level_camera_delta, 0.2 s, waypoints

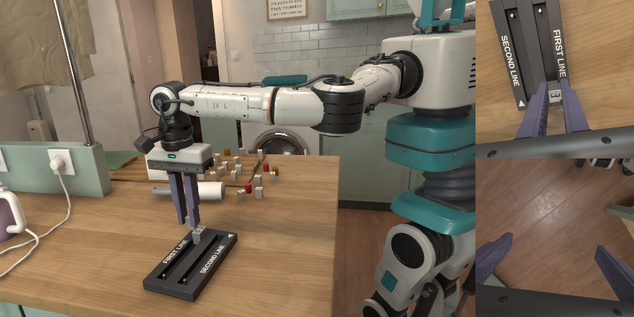R 700 259 1364, 0 100 0, -89 0 -46, 128. L -135 353 629, 0 100 0, -92 0 40, 19. Base. Camera 433, -3 34 94, 100 8 0

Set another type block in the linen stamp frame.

R500500500 L502507489499499500481 B500500500
